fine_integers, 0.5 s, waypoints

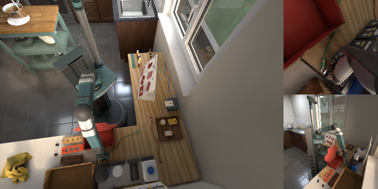R 462 -383 802, -16 -65 -74, 64 50 -58, 3, tips 17 33 107, 18 60 108, 6 43 74. Base. Camera 661 -209 2037, -23 38 -89, 78 62 6
46216,-38345,80207,10611,26331,-10827,343,1731,3309,10706,1811,5993,10805,642,4312,7438,0,0,0

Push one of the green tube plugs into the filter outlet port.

45522,-37323,79578,18758,21549,-7942,996,1735,2960,10638,1729,6397,10804,635,4338,7429,-1,0,-5
